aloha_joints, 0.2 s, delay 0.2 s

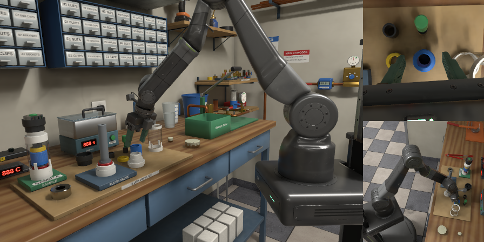R joints 14 43 93 -22 23 -140, 596 -226 69, 33 -23 -91, -58 -82 0, 66. Torso joints 499. Base. Camera 409 684 321, 1 -98 -19, -100 0 -3
[0.237, 0.746, 1.622, -0.382, 0.409, -2.442, 0.60, 0.499, 0.000, 0.000, 0.000]

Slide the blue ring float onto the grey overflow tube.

[0.239, 0.768, 1.638, -0.417, 0.372, -2.405, 0.60, 0.499, 0.000, 0.000, 0.000]
